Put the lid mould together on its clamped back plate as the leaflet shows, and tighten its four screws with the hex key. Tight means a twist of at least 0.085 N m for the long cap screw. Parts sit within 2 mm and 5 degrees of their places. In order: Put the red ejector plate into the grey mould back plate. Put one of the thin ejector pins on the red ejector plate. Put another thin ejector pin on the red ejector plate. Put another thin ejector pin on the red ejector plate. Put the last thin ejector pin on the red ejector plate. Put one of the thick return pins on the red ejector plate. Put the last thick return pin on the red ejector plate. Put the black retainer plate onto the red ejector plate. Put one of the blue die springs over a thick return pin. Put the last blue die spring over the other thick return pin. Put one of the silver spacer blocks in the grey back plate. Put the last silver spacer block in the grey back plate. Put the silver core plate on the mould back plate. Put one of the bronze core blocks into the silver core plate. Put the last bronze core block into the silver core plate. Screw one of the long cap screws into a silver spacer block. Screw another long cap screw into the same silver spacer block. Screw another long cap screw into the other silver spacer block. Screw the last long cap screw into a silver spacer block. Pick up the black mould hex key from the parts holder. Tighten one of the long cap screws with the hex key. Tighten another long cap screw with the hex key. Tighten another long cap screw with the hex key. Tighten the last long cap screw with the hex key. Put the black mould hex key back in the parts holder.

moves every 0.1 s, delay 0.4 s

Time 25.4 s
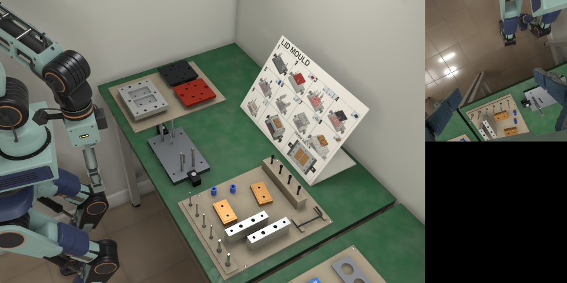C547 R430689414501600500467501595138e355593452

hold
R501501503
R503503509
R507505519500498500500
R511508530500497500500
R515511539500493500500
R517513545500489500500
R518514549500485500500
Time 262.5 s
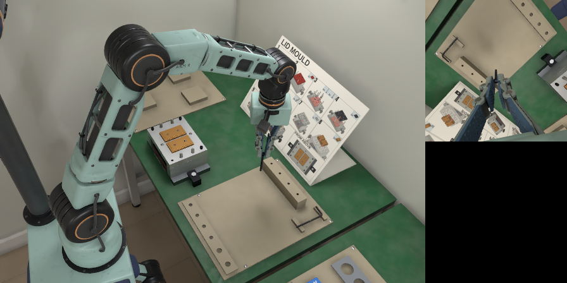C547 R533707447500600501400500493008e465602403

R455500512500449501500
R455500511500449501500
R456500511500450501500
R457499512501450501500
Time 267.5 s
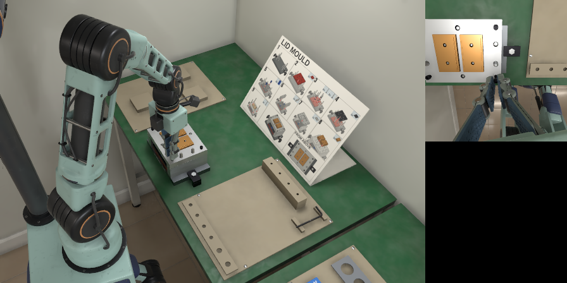C547 R470728462500600500570500429008e450597403

R500506500
R500505500
R500504500
R500504500
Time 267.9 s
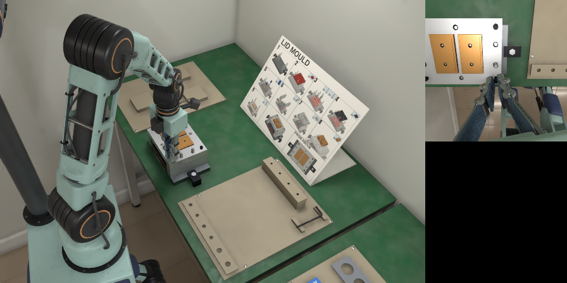C547 R470731462500600500570500429008e451598404

R500500500
hold
hold
hold
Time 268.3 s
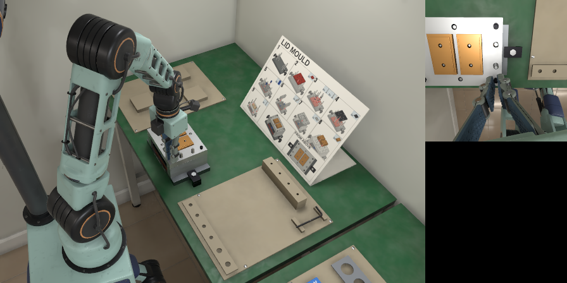C547 R470732462501600500570500429008e452598405

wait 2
R500500500500525500500
R500500500500550499500
R500500500499558499500
R500500499499559499500
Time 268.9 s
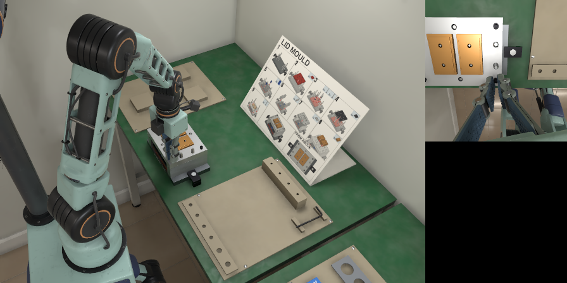C547 R470732462500600500570500429008e452598405

R500500499499559499500
R500500499499559499500
R500500499499559499500
R500500499499560499500
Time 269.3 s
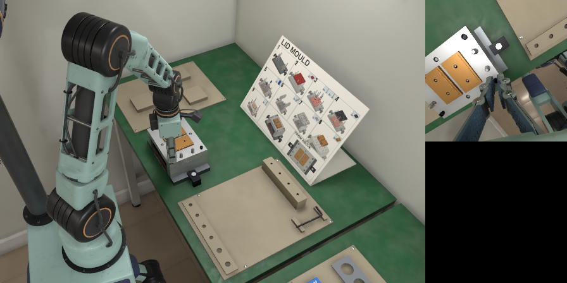C547 R470732463501600500508500400008e450598406

R500500499499559500500
R500500498500559500500
R499500498499558499500
R499500498499559499500e490501506
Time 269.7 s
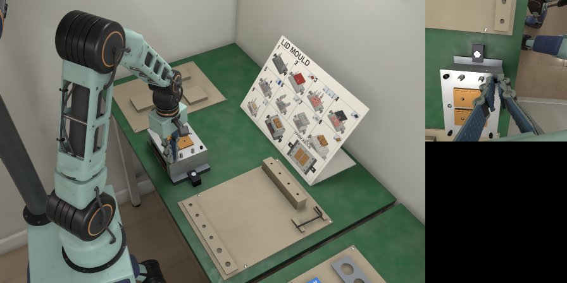C547 R470732463501600499427500431008e447598408

R499500498499560500500
R499500498499559500500
R499500498499559499500
R499500498499559499500
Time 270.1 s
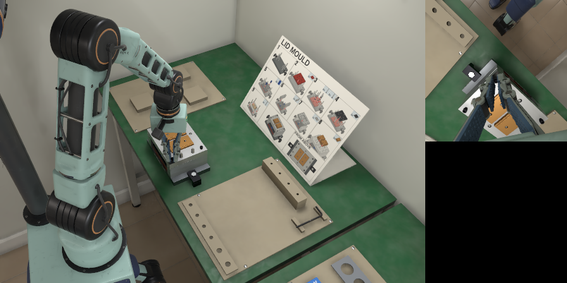C547 R470732463500600499401500514008e444598409

R498500498499559500500
R498500499499560500500
R498500499499559500500
R498500499499559500500e489502506
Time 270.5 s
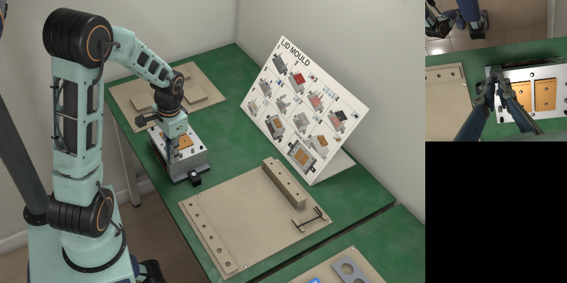C547 R470732463500600500449500586008e441598411

R498500499499560500500
R498500499499559499500
R498500499499558499500
R498500500499560500500
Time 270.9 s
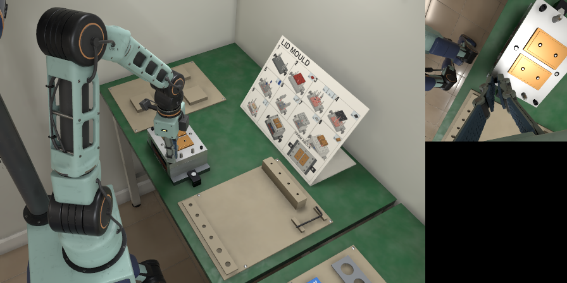C547 R470732462499600500535500593008e438598413

R499500500499559500500
R499500500499558499500
R499500500499558499500e480505510
R499500500500556499500e468511517
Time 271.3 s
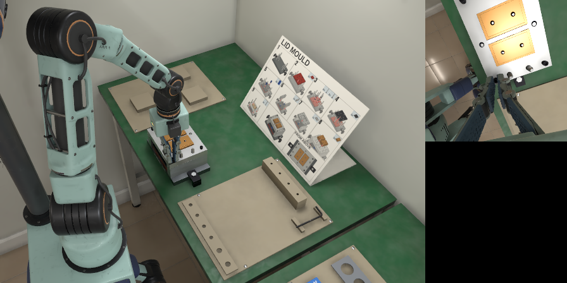C547 R470732462499600501595500530008e432599415

R499500500500534499500
Re488505507
R500500500500501500500
hold
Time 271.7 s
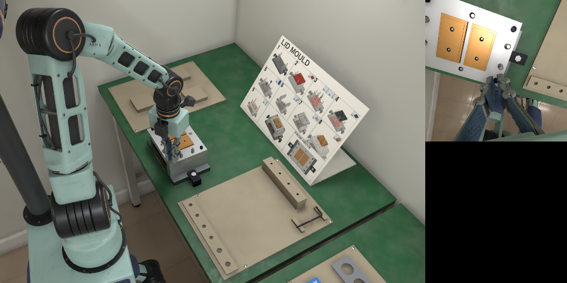C547 R470732462499600500583501445008e426601418

R500500500500500500510
R500500500500500500508
hold
hold
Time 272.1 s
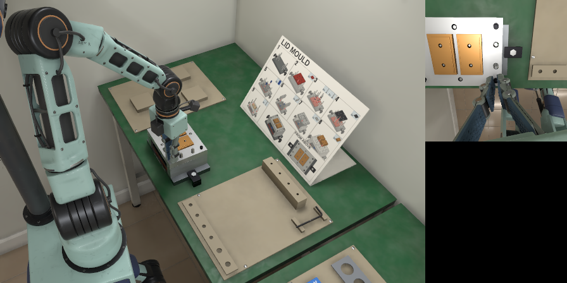C547 R470732462500600501571500429008e419603421

R500499500
R500494500
R501489500e495499495
R506486498e493500497
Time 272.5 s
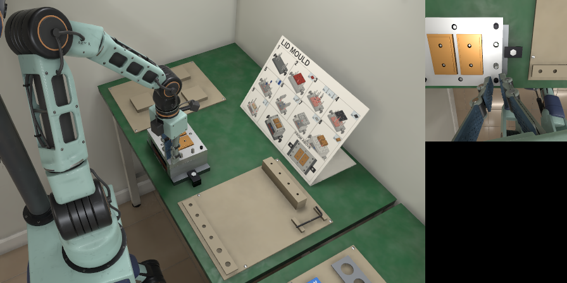C547 R470732462500600501571500429016e419603421

R513486495500498500500e495501500
R526489491500492500500e505501504
R538494487500485500500e518499504
R546498483501474499500e531497501
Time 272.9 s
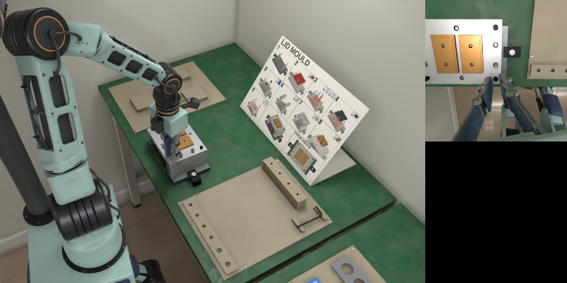C547 R470729462500600501571500429016e418602420

R549499482503465499500e537496497
R550499482504460499500e540498497
R549500482504459499500
R549500482504458499500
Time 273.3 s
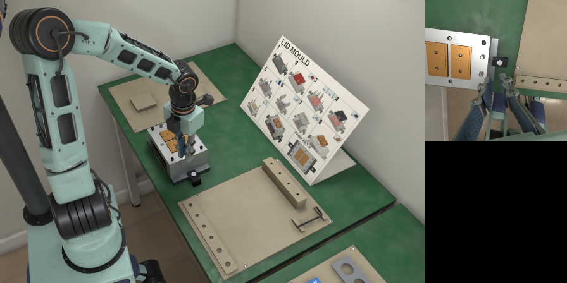C547 R483725458500600501582501442016e421602421

R550500482504458500500
R550501482504458501500
R550501482504458501500
R551500481504458501500
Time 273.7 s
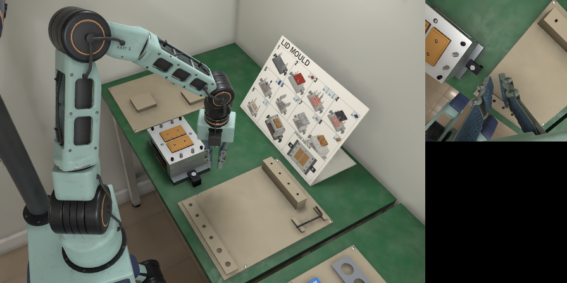C547 R505725450499600507600501499016e438602420

R550500481504458502500
R549500481503458503500
R549501482503459503500
R550501482502458503500
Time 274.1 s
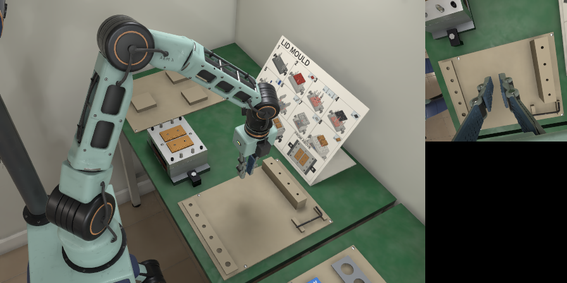C547 R527725442492599509581501558016e458606421

R550501481502458503500
R549501482501459503500
R548504482501462503500
R541510485500469502500
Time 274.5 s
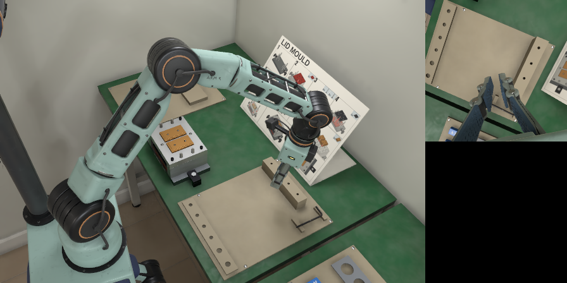C547 R549725434482598505530501595016e480618419

R532518488500477501500
R519526494500486500500
R508533498500492500500
R502532500
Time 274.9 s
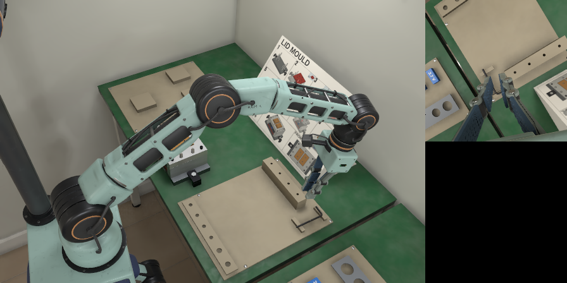C547 R570726426477597493472500596016e500636415

R501527501
R500519501
R500512501500500499500
hold
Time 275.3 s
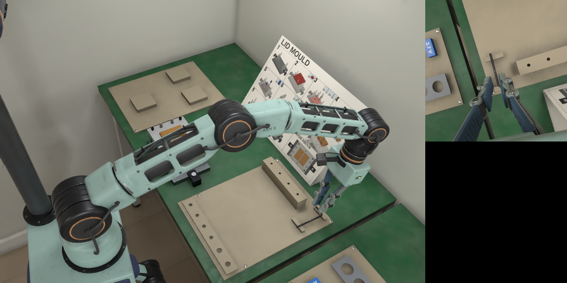C547 R577738423477597488454499589016e509652412

R500502500
hold
hold
hold
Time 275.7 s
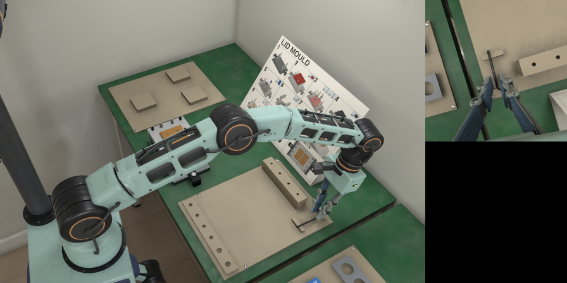C547 R577745423477597488454500589016e510655413

R500502499
R501506498
R501510498
R500511499
R500509500
R500506500
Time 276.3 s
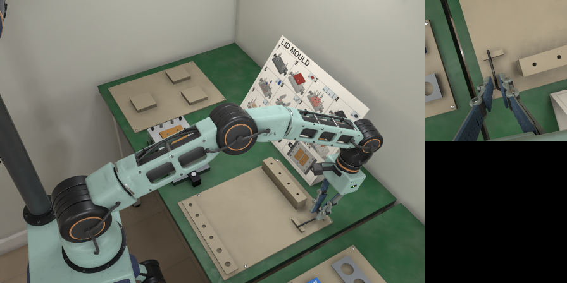C547 R577746423478597488454500589016e510655413

hold
hold
hold
R500500501500500500484
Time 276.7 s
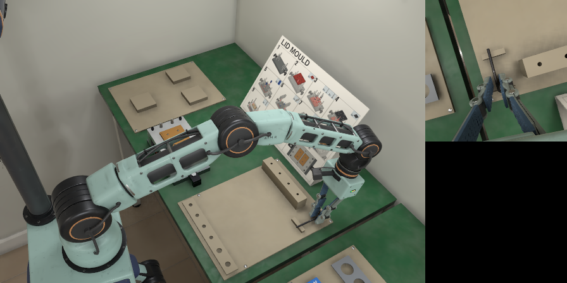C547 R577750423478597488454500589016e511657413

hold
hold
hold
hold
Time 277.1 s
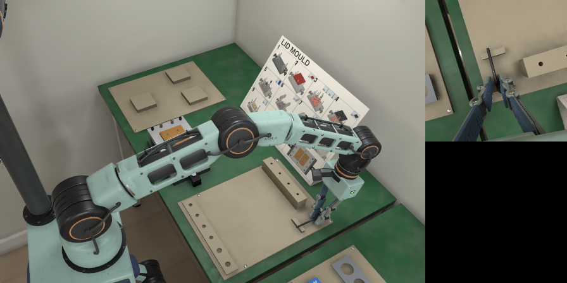C547 R577751423478597488454500589016e511658413

hold
R500497500
R500493500
R500485500502498497500
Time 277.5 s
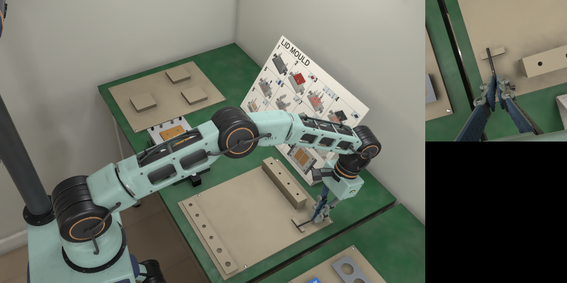C547 R577751423478597488454500589005e511658413

R499477499505495492500e481457504
R497474499508492487500e472441501
R497477499510489483500
R497479499512488482500
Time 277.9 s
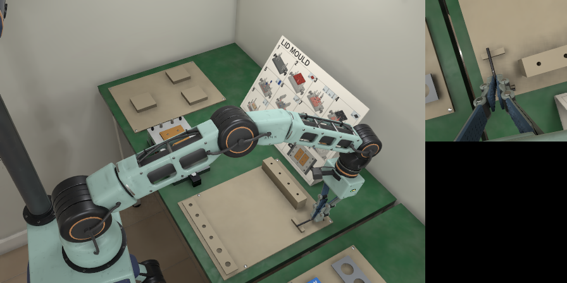C547 R577749423478597489454500589005e511657413

R495481499513488482500
R495482499515487483500
R495482500516487484500
R496483500517487485500
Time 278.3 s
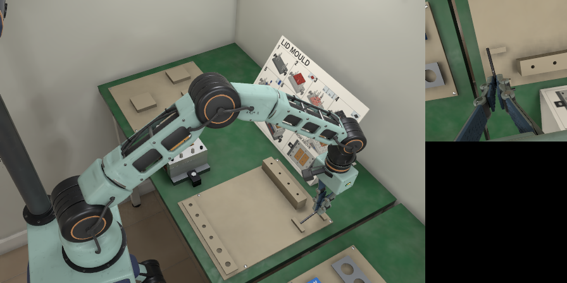C547 R576739423500600501442500581005e500634412

R496484501517487485500
R496484502518487486500
R495485504519487487500
R495487507520487487500
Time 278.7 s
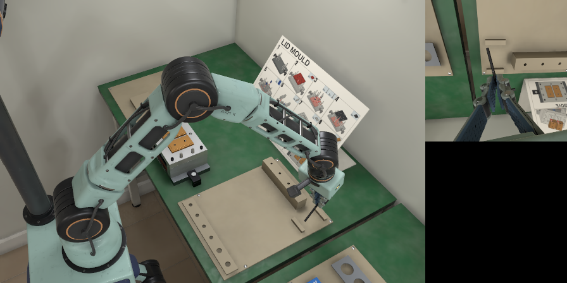C547 R574731423523594525427500569005e489615398

R494488509521487488500e507519438
R493492511522486490500e512529442
R492496513523486490500e517538445
R492499515524487491500
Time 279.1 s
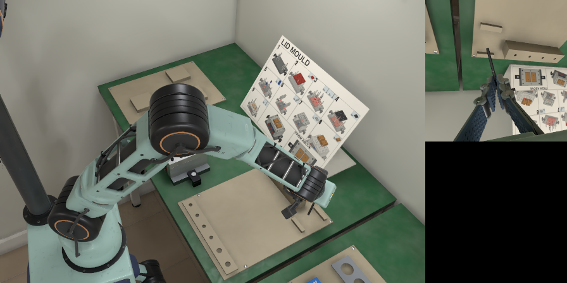C547 R572724424534578553415501553005e486610373

R492502516524487492500
R491505516521489494500
R490509516515492496500
R491510513509495498500
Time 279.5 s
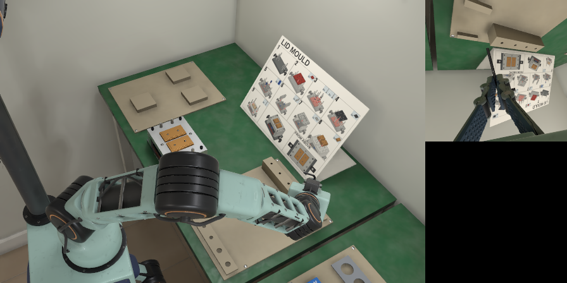C547 R568722428531552580407501536005e490621349

R496510507
R499507502
hold
R499501500
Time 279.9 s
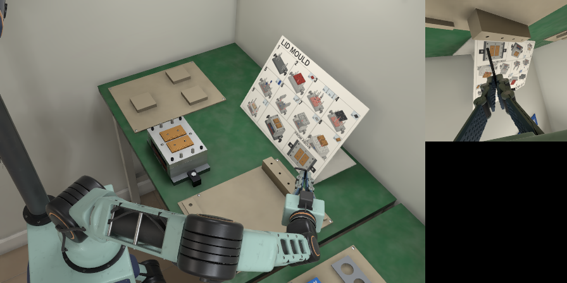C547 R564725435521527594402501522005e499641335

hold
R500500500
hold
hold
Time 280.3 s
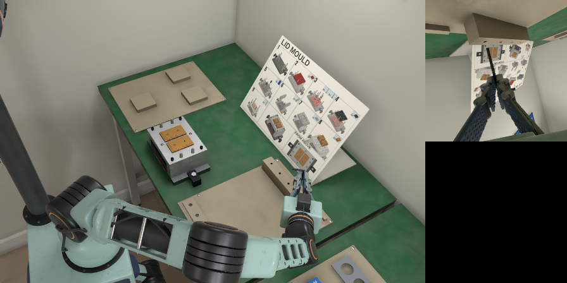C547 R564727436520525595402501521005e501646335

hold
R500502498
R500504497
R499504496
R499504496
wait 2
